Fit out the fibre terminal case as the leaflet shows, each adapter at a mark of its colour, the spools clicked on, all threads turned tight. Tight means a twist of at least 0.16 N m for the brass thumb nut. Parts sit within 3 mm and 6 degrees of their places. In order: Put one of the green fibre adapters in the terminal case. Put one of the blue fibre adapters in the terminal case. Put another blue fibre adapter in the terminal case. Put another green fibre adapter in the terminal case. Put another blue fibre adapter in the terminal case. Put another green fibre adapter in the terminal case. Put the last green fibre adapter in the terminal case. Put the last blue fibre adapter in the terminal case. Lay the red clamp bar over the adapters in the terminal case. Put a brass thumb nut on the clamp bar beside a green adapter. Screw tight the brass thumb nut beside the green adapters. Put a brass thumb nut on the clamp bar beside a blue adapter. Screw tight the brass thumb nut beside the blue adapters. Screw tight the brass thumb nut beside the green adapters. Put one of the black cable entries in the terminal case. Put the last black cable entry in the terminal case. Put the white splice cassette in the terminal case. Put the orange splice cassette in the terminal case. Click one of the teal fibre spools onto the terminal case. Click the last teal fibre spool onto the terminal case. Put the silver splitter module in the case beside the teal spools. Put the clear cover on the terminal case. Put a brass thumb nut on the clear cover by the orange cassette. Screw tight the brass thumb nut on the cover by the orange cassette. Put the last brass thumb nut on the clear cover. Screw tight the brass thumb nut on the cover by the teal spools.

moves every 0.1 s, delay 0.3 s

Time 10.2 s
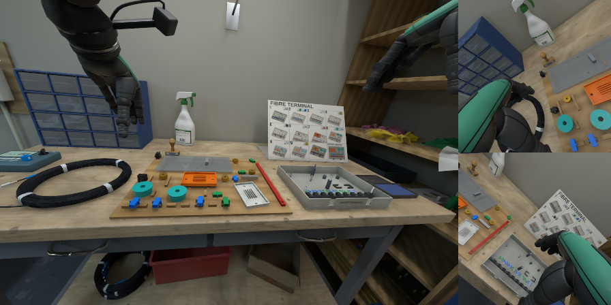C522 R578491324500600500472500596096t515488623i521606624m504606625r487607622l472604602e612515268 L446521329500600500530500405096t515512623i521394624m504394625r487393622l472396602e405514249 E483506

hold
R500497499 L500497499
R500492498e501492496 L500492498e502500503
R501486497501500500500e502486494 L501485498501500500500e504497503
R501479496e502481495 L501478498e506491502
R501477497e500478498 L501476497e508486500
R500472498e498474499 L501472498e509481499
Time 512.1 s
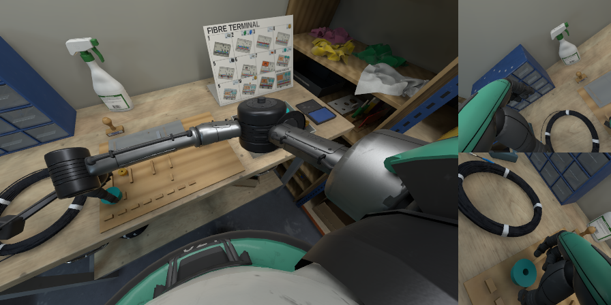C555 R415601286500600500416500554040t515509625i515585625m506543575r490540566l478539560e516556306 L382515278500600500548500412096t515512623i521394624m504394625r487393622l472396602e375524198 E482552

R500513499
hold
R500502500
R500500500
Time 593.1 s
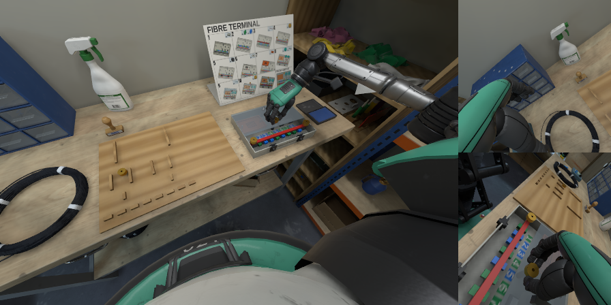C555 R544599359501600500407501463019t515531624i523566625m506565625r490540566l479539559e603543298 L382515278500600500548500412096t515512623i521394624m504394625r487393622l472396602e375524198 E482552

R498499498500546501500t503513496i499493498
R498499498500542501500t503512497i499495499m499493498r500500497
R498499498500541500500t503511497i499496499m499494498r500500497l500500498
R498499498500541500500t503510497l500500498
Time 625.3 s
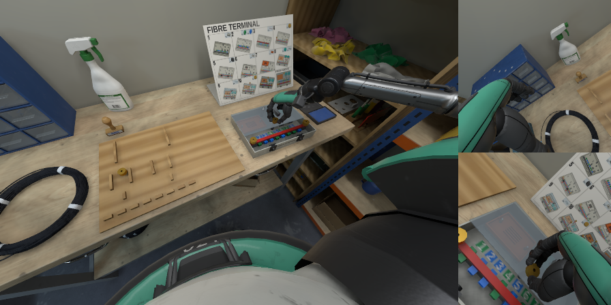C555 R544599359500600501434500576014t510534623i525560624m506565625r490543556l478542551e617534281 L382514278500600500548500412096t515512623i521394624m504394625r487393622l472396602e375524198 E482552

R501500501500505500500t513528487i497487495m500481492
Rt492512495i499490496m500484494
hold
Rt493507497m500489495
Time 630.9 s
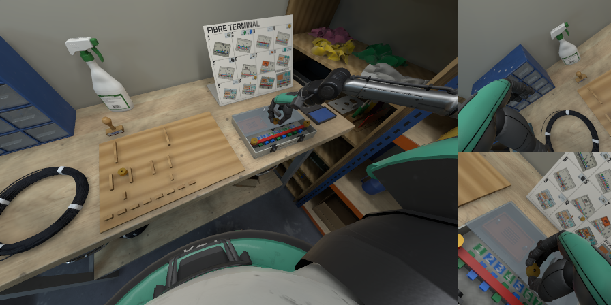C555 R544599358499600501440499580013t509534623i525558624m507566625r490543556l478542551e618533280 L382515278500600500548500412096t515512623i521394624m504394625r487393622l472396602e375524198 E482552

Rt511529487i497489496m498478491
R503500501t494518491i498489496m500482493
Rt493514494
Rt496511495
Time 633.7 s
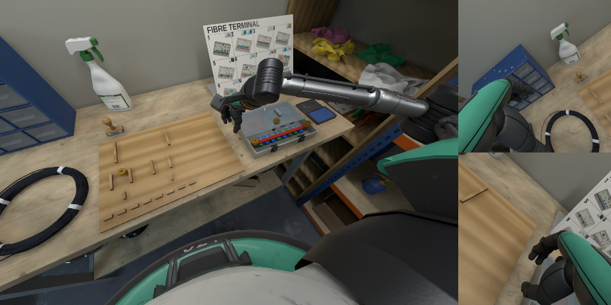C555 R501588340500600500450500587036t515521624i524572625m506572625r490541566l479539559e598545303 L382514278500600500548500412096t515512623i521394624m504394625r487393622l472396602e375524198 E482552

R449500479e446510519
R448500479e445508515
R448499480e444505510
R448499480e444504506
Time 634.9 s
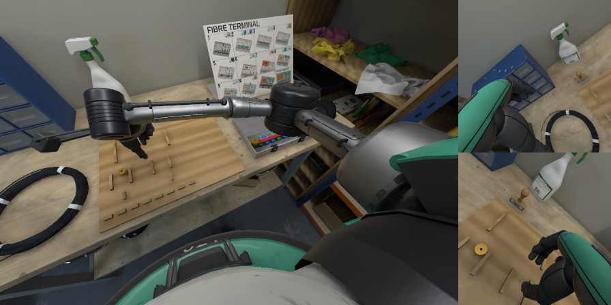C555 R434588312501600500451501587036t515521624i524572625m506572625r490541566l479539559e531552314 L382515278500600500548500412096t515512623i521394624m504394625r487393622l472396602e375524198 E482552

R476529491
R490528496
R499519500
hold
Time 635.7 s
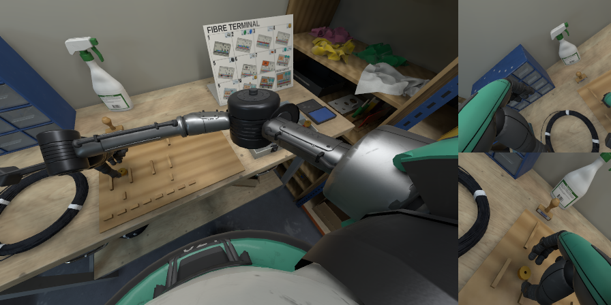C555 R415600304500600500451500587036t515521624i524572625m506572625r490541566l479539559e511550305 L382514278500600500548500412096t515512623i521394624m504394625r487393622l472396602e375524198 E482552

R499517500
R500514500
R500508500
R501503500
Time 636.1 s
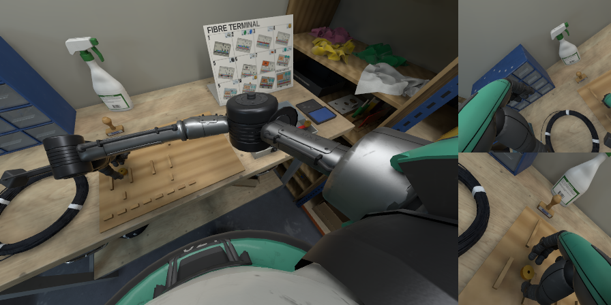C555 R415604305500600500454500589036t515521624i524572625m506572625r490541566l479539559e510552304 L382514278500600500548500412096t515512623i521394624m504394625r487393622l472396602e375524198 E482552

hold
Rt500503500i500498500m500498500
Rt500508500i500492500m500492500
Rt500503500i500499500m500499500
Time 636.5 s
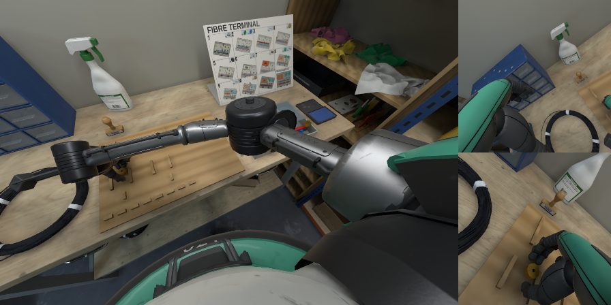C555 R414607304500600500454500589036t515521624i524572625m506572625r490541566l479539559e510554303 L382514278500600500548500412096t515512623i521394624m504394625r487393622l472396602e375524198 E482552

Rt501516496i499493498m500493498r500500498l500500499
Rt500502500i500497500m500497500r500499500l500500501
Rt500502501
Rt500501500i500500501m500499500r500500501l501500500
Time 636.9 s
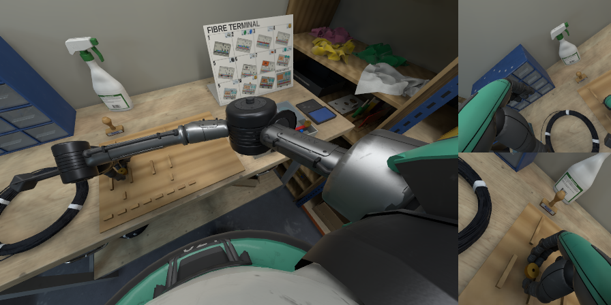C555 R415607304500600500454500589026t515526624i524568625m506567625r490541566l479539559e510554303 L382514278500600500548500412096t515512623i521394624m504394625r487393622l472396602e375524198 E482552

Rt502519493i499493497m499492496r500501498l501500498
R500499500t504532486i498486495m499486494r500500497
R500494500t503528488m499486494r500500497l501500497
R500489500t502524490m500485494r500500497
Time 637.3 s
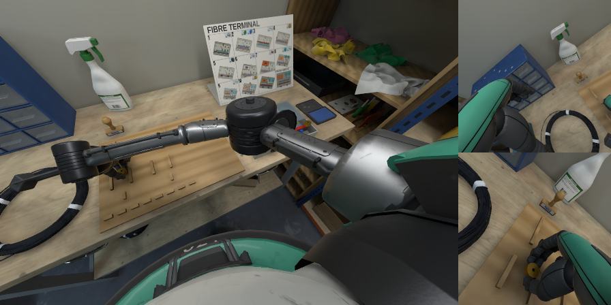C555 R415607304500600500454500589020t515530624i523565625m506565625r490540566l479539560e510554303 L382514278500600500548500412096t515512623i521394624m504394625r487393622l472396602e375524198 E482552

R500486500t501517494i499490497m500488496r500500497l501500497
R500487500t501516494m500489496r500500497
R500491500t500516495i499492498r500500497l500500498
Rt500514495i499493498m500491496r500501497l500500498
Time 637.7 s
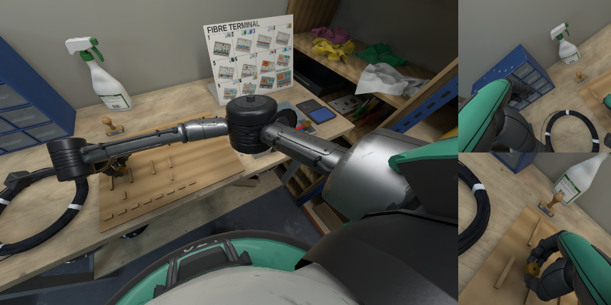C555 R415605304500600500454500589015t516534623i523564625m506565624r490540562l479539556e510553303 L382514278500600500548500412096t515512623i521394624m504394625r487393622l472396602e375524198 E482552

Rt500513496i499494498m500491497l500500498
Rt501513496i499495498m500492497r500501498l500501498
R502499501t501512496m499493497r500501498
R513496507500504500500i499496499l500501499e508496507
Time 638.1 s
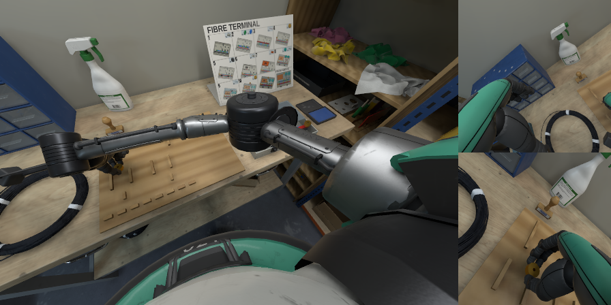C555 R415602305500600500454500589016t515533623i524563625m506565624r490540559l479539554e510552304 L382514278500600500548500412096t515512623i521394624m504394625r487393622l472396602e375524198 E482552

R526493515500508499500r500501499l500501499
R539494522501512499500t501515495i499494499m500491497r499501499
R547496526501514500500t502519493i499491497m500489496l500501499
R550497529500516500500t502521492i499490497m500488495r499501499e538501517
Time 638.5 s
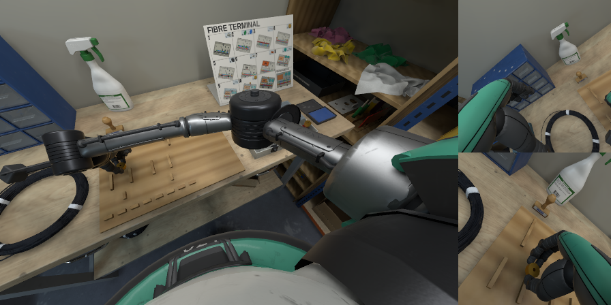C555 R418601307500600500457500590016t515532623i523563624m506565624r490541557l479541552e512551305 L382515278500600500548500412096t515512623i521394624m504394625r487393622l472396602e375524198 E482552

R551497529500516499500t502522492e537499515
R551497529500516498500t502523492i498490497m499487495r500501500e537499512
R551497529500516499500t502522492e538500510
R550497529500516499500t502521492i498491497e538499508
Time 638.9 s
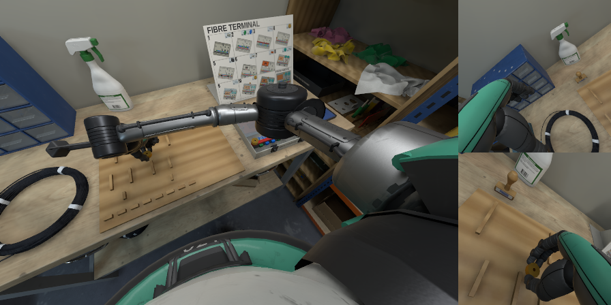C555 R434599316499600501473499596016t515533623i524563624m506564625r490542556l478542551e525552312 L382515278500600500548500412096t515512623i521394624m504394625r487393622l472396602e375524198 E482552

R551497529500516499500t501519493m500488495e537499505
R551496529500516499500t501517494i499492498m500489496e537497503
R551497529500516499500t501516495i499493498m500490496e537497501
R550497529500515499500t501515495m500490496e535498499
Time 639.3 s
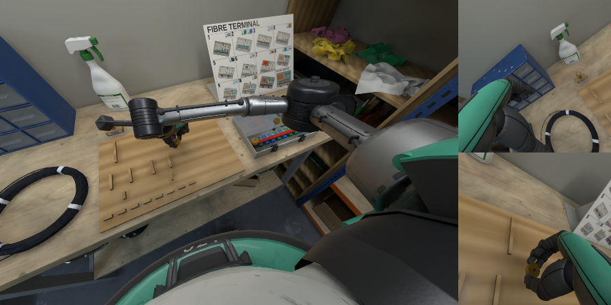C555 R457597330500600501498499600015t515533623i523563625m505564625r490543556l478542551e541551317 L382514278500600500548500412096t515512623i521394624m504394625r487393622l472396602e375524198 E482552

R550497529500515498500t500509498i500496499m500493498e534496498
R550497529500516498500t500508498i500497499e533495497
R550497529501516499500m500494498e531495495
R550497529501516499500e530495494
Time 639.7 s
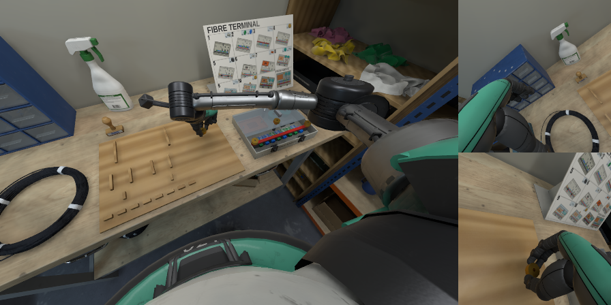C555 R478596343501600501521498598016t515533624i523563625m506564625r490543556l478542551e557550318 L382514278500600500548500412096t515512623i521394624m504394625r487393622l472396602e375524198 E482552

R550496529500515499500i499498500e528494493
R550497529500515499500t500508498m500495498e526494493
R550497529500516499500
R550497530501516499500
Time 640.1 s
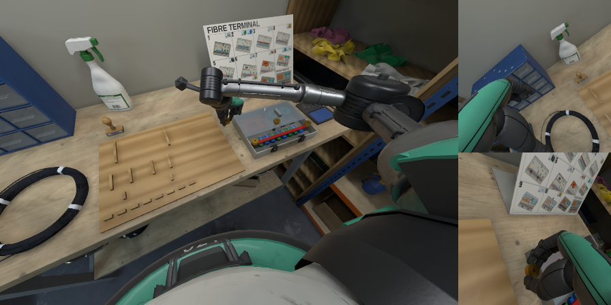C555 R499595355503600502542498591017t515532624i524563625m506564625r490543556l478542551e570548316 L382514278500600500548500412096t515512623i521394624m504394625r487393622l472396602e375524198 E482552

R549496529501515499500t500507498i500498499
R546496527500514499500
R541497524500513499500t500506498e510494496
R532498518500510499500t500507498e508494497
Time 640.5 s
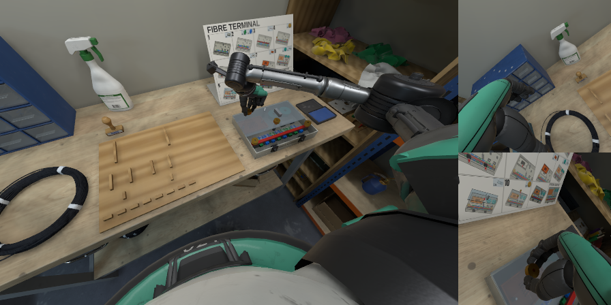C555 R520594368504600501561497579017t515531624i523563625m506564625r490543556l478542551e580546313 L382514278500600500548500412096t515512623i521394624m504394625r487393622l472396602e375524198 E482552

R522498513501507499500t500509497i500497499
R511499506t500511497m500494497
Rt500512497i499496499m500493497
R500499500500500500500m500492497
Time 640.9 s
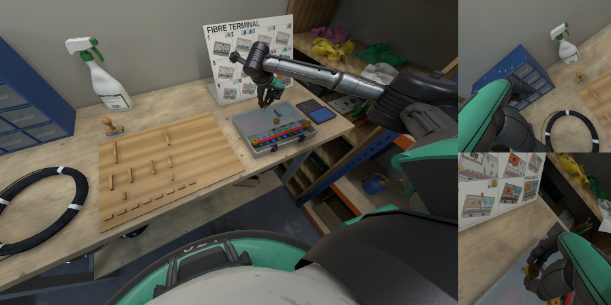C555 R534593376504600500573497569017t515531624i523563625m506564625r490543556l478542551e585544311 L382514278500600500548500412096t515512623i521394624m504394625r487393622l472396602e375524198 E482552

hold
R500500500
R498501500499501501500
R496503500499502502500
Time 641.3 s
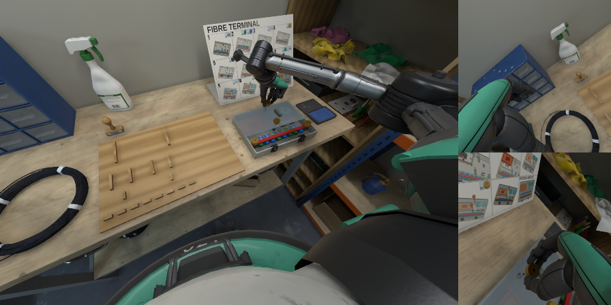C555 R537593378505600500575496566017t515532624i523563625m506564625r490543556l478542551e586544311 L382514278500600500548500412096t515512623i521394624m504394625r487393622l472396602e375524198 E482552

R497504500t500510497i500497499m500493497
R499504500t500509497
R500503500m500494498
R500502500
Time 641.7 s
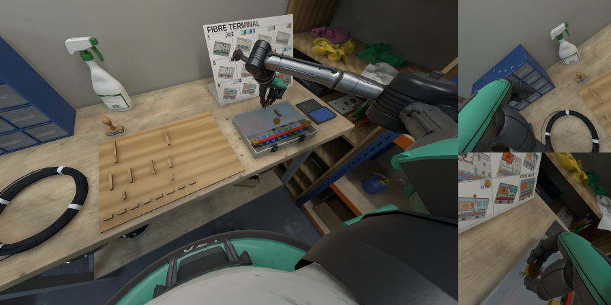C555 R536593378503600499576498565017t515532624i523563625m506564625r490543556l478542551e585544311 L382514278500600500548500412096t515512623i521394624m504394625r487393622l472396602e375524198 E482552

R500502500
R500503500t501511497i499497499m500493497
R500504500t501512497m500492497
R500504500i499496499
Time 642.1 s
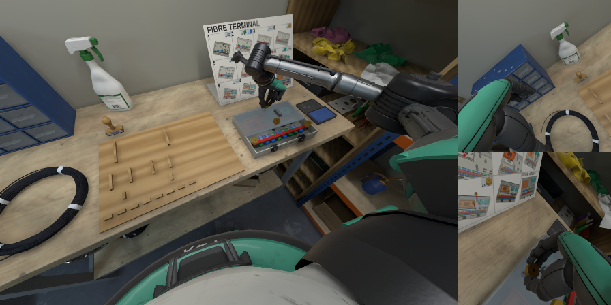C555 R536595378503600499576498565017t515531624i524563625m506564625r490543556l478542551e585545311 L382514278500600500548500412096t515512623i521394624m504394625r487393622l472396602e375524198 E482552

R500503500
hold
hold
hold
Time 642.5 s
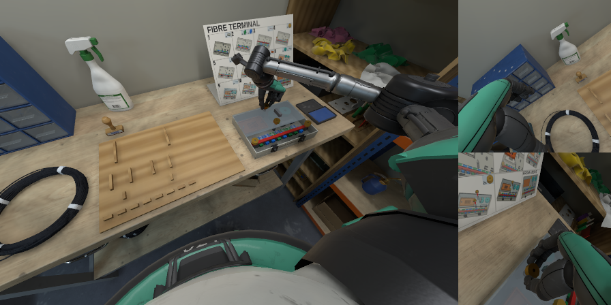C555 R536597378503600499576498565017t515532624i523563625m507564625r490543556l478542551e585545311 L382514278500600500548500412096t515512623i521394624m504394625r487393622l472396602e375524198 E482552

R500502499t501510497i500497499m499493497
R500504499t501508498i500498500m499495498
R500504500t500503500i500499500m500498500
Rt500499500i500501500m501501500
Rt500499500m501501500
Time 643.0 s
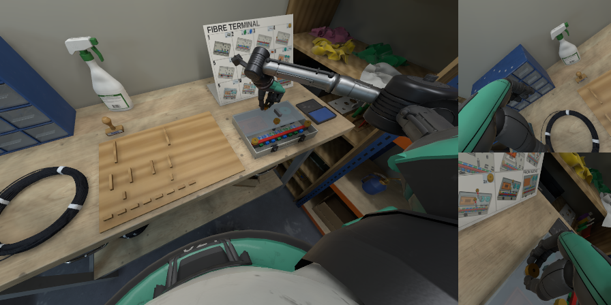C555 R536598378503600499576498565017t515532624i523563625m506564625r490543556l478542551e585546311 L382514278500600500548500412096t515512623i521394624m504394625r487393622l472396602e375524198 E482552

R500502500499500501500t500498500i500502500m500502500
Rt500498500i500503500m500503500
R501500500500500500500t500495500i500505500m500505500r500499501l500499501
Rt500495500m500504500r500500503
R500499499m500502500r500499504l501498505
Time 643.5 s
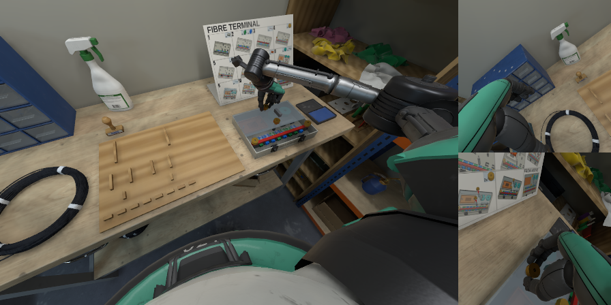C555 R536598378503600499576499565020t515530624i524564625m507566625r490543556l478542551e585546311 L382514278500600500548500412096t515512623i521394624m504394625r487393622l472396602e375524198 E482552

Rr500498507l501499504
R500499500500499500500t500497500i500503500m499501500r500499504l501499506
R500499500500493501500t500495500i500505500m499504500r500501503
R500499500501486501500r500500502l500499504
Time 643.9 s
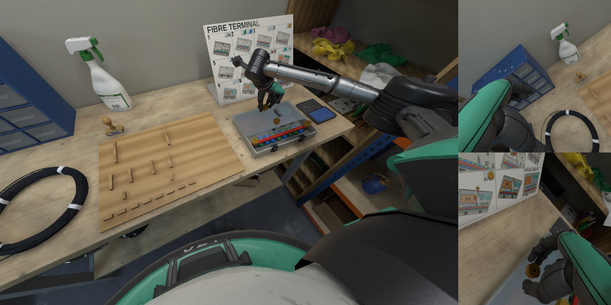C555 R536599378503600499576499565029t515525624i524569625m507570625r490542558l478541552e585546311 L382514278500600500548500412096t515512623i521394624m504394625r487393622l472396602e375524198 E482552

R501499499501483501500r500500502l500500502
R501499499501482502500
R501499499500482502500r500499501
R501499499500480501500r500499501
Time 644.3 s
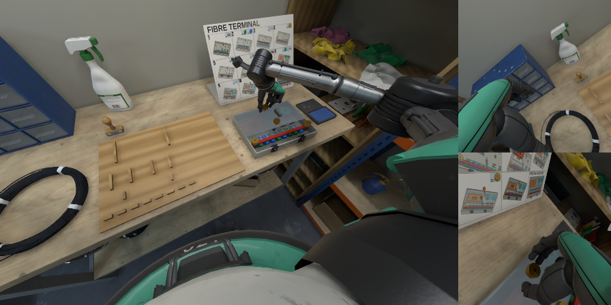C555 R536598378502600499569499572038t515521624i524573625m506573625r490542564l479539558e587546310 L382514278500600500548500412096t515512623i521394624m504394625r487393622l472396602e375524198 E482552

R500499499500468501500e523490484
R501499499500455501500
R502498499500449502500
R502497499501448502500
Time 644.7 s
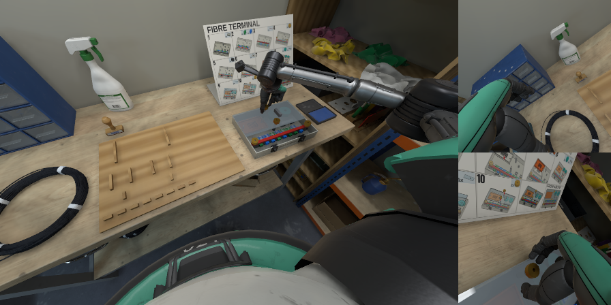C555 R536598378501600500551500586039t515520624i524574625m506574625r490541565l478539560e594544306 L382514278500600500548500412096t515512623i521394624m504394625r487393622l472396602e375524198 E482552

R501497500501451502500
R501497501501455501500
R501497502501457501500
R501498502501457501500
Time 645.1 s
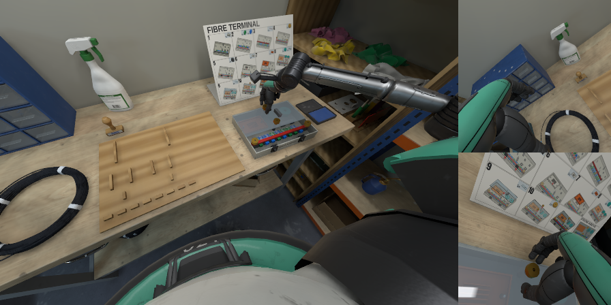C555 R536598378501600499481501598040t515519624i524574625m506574625r490540566l478539560e605540297 L382514278500600500548500412096t515512623i521394624m504394625r487393622l472396602e375524198 E482552

R501499501501457501500
R501500501500454501500e483506517
R500500501500451501500
R499499502500448500500
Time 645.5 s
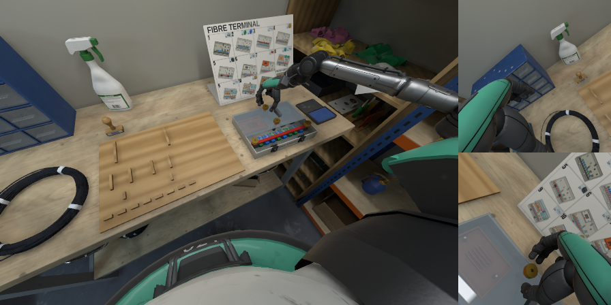C555 R537597378501600500426501567040t515519624i524574625m506574625r490540566l478539560e606540296 L382514278500600500548500412096t515512623i521394624m504394625r487393622l472396602e375524198 E482552

R499500501500447500500
R499500501500446500500
R500499500500448500500
R500499499500465499500
